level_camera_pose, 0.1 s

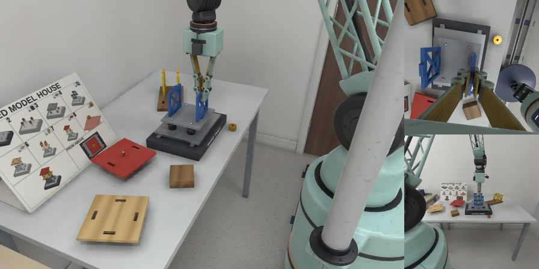R 5 530 1064, -1 100 -2, 92 0 -39, 6. Base. Camera 722, 0 55 83, 100 -1 0
R501633516499600498592500461006 B500500500

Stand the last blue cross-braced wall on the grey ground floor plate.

R501634516499600498592500461000
